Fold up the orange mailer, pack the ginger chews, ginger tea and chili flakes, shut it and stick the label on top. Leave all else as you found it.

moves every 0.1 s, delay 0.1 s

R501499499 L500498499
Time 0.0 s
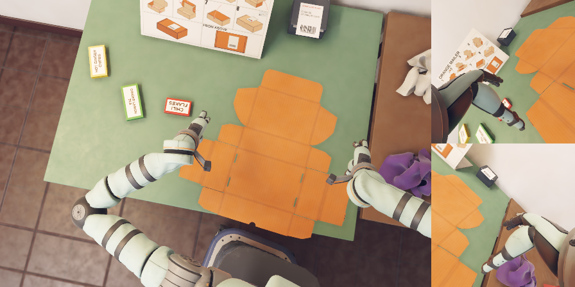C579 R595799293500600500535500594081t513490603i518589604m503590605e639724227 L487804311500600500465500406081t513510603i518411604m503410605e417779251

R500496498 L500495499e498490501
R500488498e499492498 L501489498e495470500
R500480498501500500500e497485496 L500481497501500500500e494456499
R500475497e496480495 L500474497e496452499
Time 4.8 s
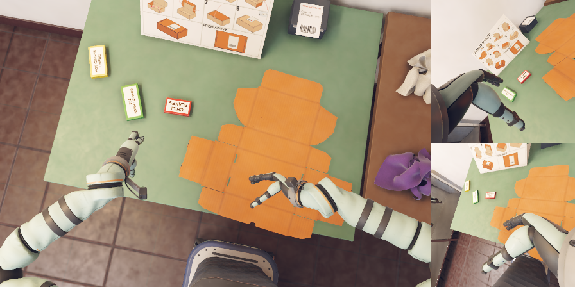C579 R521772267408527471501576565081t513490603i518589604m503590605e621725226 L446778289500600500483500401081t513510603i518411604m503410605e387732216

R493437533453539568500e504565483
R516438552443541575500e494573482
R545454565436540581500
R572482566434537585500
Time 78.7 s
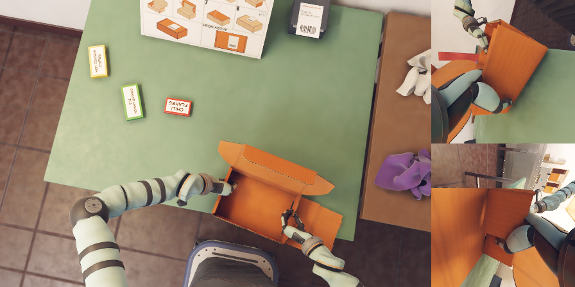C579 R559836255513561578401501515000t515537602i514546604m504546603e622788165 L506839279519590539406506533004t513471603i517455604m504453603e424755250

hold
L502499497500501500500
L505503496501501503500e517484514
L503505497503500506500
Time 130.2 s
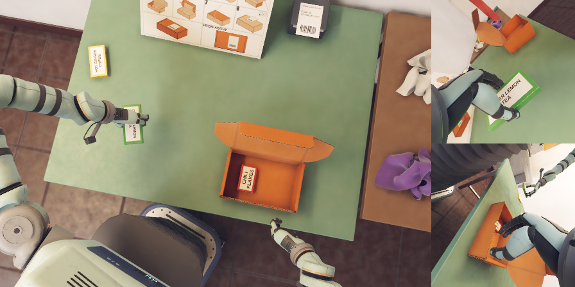C579 R549811244523589539413500550034t513516604i518562606m504563605e574715173 L436814316500600501401500488052t513494605i517430605m503430605e367713311

L519499449500505500500e512512507
L530500457500505499500e526513512
L541499468499505499500e540514514
L549500478499505500500e551512513
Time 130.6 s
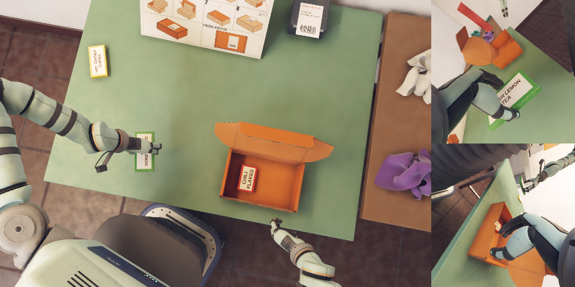C579 R549811244523589539413500550034t513516604i518562606m504563605e574715173 L448814297500600501400500496052t513494605i517430605m503430605e373718314

L552501486500505500500e557509509
L553501489500505499500e559504504
L554500489500505499500e559502499
L553500489500505499500
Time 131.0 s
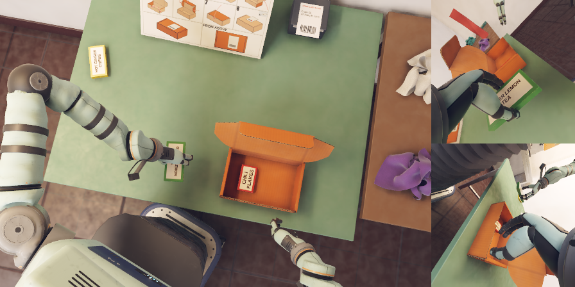C579 R550811244523589539413500550034t513516604i518562606m504563605e574715173 L471815291499600500400499503052t513494605i517430605m503430605e397721318

L553500490500504499500
L554500490500504499500
L553500490501505499500
L553500491501505499500
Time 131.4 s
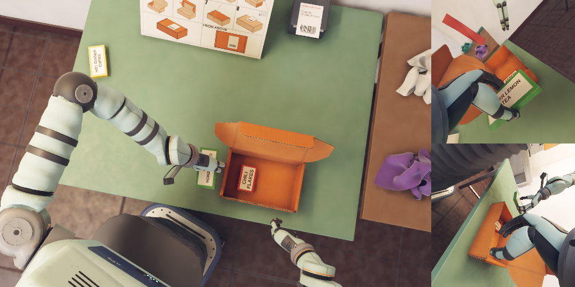C579 R550811244523589539413500550034t513516604i518562606m504563605e574715173 L495816287499600500401499510052t513494605i517430605m503430605e422721315

L553500491500505499500
L553501491500504499500
L550500491500504499500
L531498495
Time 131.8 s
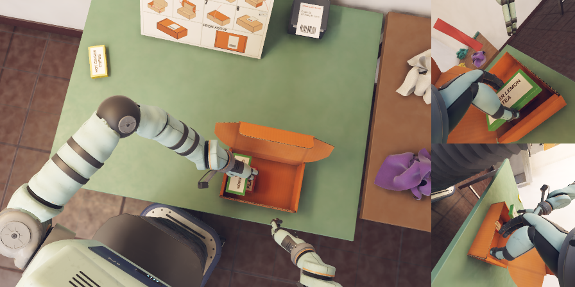C579 R550811244523589539413500550034t513516604i518562606m504563605e574715173 L519818283499600499402499517052t513494605i517430605m503430605e446719301

L510497499501501499500
L499497502
hold
Lt500475497i500516498
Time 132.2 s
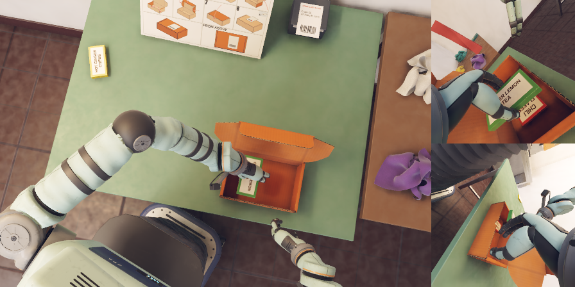C579 R549811244523589539413500550034t513516604i518562606m504563605e574715173 L524818282500600500402500519052t513494605i517430605m503430605e454718294

hold
hold
L499497500
hold
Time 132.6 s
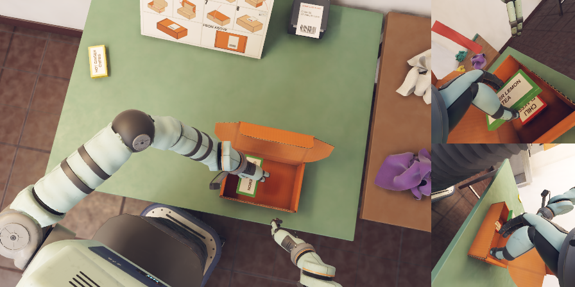C579 R550811244523589539413500550034t513516604i518562606m504563605e574715173 L524818282500600500402500519052t512494605i517430605m503430605e454718294

hold
hold
hold
L498516499t502467493i500521496m501513498
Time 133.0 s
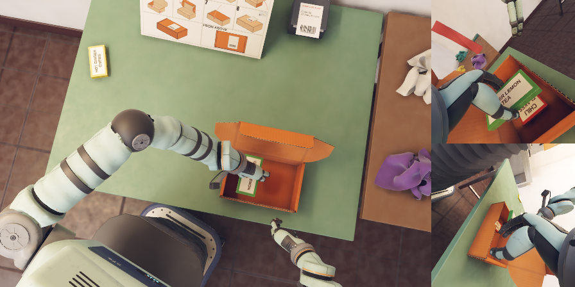C579 R549811244523589539413500550034t513516604i518562606m504563605e574715173 L524817283500600500402500519052t512494605i517430605m503430605e454718294

L498534499t502465492i500523495
L499540500t502464492m500514497
L499538500
L498530499
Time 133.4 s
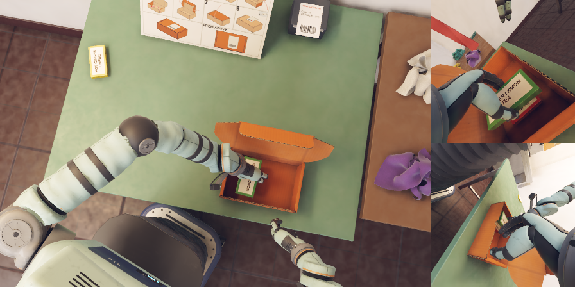C579 R550811244523589539413500550034t513516604i518562606m504563605e574715173 L524832283499600500402499519051t512494605i518431605m503430605e455730293

L498520499t502472495i499517497m500511498
L498509499t501490500i500506500m500504500
Lt500501500i500499500m500499500
Lt500501500i500499500m500498500
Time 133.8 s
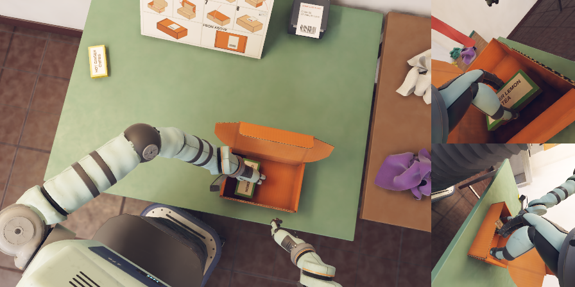C579 R550811244523589539413500550034t513516604i518562606m504563605e574715173 L524839282500600500402500519053t512495605i518430605m503430606e455739291

Lt500501500i500498500m500498500
L499499500t500501500i500498500m500498500
Lt500504500i500493500m500494500
Lt501507500i500491500m500492500
Lt501504500
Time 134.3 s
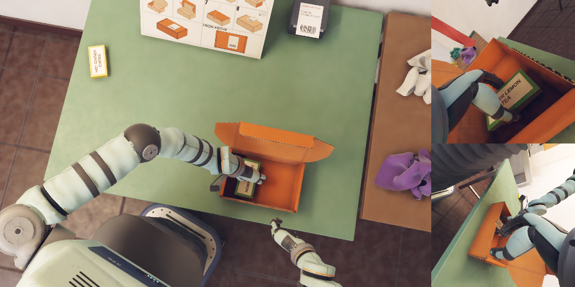C579 R550811244523589539413500550034t513516604i518562606m504563605e574715173 L524839283500600500402500519060t512499605i518426606m503426606e455740291

Lt501501500
hold
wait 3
L497498499
hold
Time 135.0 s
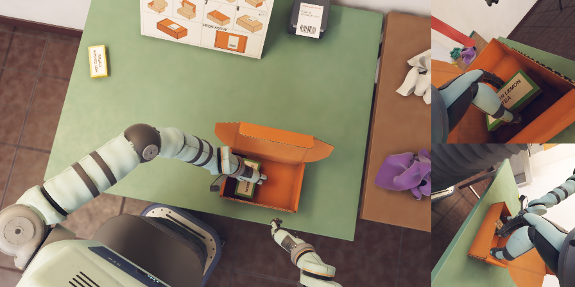C579 R550811244523589539413500550034t513516604i518562606m504563605e574715173 L524839283500600500402500519070t513502605i518419605m503419606e455740291

L498499500
hold
hold
L499475499
